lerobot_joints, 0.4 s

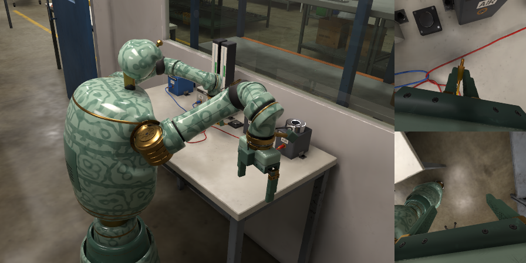R joints 129 9 64 102 12 129 13, 236 -568 294, 0 0 -100, 0 -100 0, 110. L joints 109 31 -98 98 111 -90 76, 565 107 81, 23 -8 -97, -32 -95 0, 13. Torso joints 246. Base. Camera -274 -1166 875, 43 76 -49, 88 -48 2
{"right_j1.pos": 129.2, "right_j2.pos": 9.1, "right_j3.pos": 64.2, "right_j4.pos": 102.2, "right_j5.pos": 12.4, "right_j6.pos": 128.5, "right_j7.pos": 12.9, "right_grip.pos": 100, "left_j1.pos": 108.9, "left_j2.pos": 30.6, "left_j3.pos": -97.7, "left_j4.pos": 97.6, "left_j5.pos": 111.4, "left_j6.pos": -90.3, "left_j7.pos": 76.3, "left_grip.pos": 12, "t1.pos": 246.4, "forward.pos": 0.0, "left.pos": 0.0, "turn_left.pos": 0.0}

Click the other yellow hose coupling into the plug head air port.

{"right_j1.pos": 129.2, "right_j2.pos": 9.0, "right_j3.pos": 64.2, "right_j4.pos": 102.2, "right_j5.pos": 12.3, "right_j6.pos": 128.5, "right_j7.pos": 12.9, "right_grip.pos": 100, "left_j1.pos": 109.9, "left_j2.pos": 13.1, "left_j3.pos": -102.5, "left_j4.pos": 84.7, "left_j5.pos": 104.0, "left_j6.pos": -89.0, "left_j7.pos": 104.7, "left_grip.pos": 0, "t1.pos": 246.5, "forward.pos": 0.1, "left.pos": 0.0, "turn_left.pos": 0.0}
